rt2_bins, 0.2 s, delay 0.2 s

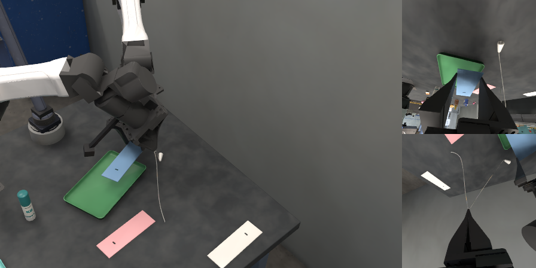R 433 29 228, 29 57 -77, -92 37 -8, 0. L 276 109 74, 12 -43 -89, 96 28 0, 49. Camera 993 -470 997, -46 55 -69, 74 67 4

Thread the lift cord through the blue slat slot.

0 115 128 152 140 122 111 255 128 128 128 128 128 128 123
